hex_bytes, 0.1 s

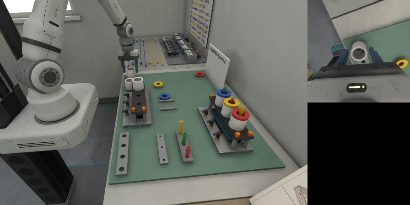R -152 424 899, 0 100 0, 99 0 -12, 65. Base. Camera 1302, -2 59 80, 100 3 0

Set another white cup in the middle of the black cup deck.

8028008068008008009B2800800800
